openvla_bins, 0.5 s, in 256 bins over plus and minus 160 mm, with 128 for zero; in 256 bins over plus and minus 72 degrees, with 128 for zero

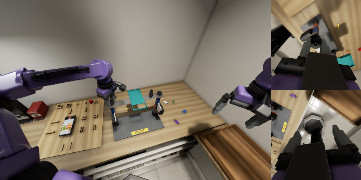R 363 102 368, 0 72 69, 84 38 -40, 94. L -139 67 544, 0 73 69, 47 -61 64, 30. Base. Camera 683, 0 -73 -69

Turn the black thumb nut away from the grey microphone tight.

128 128 128 128 128 128 255 128 128 128 128 165 163 2 128 128 128
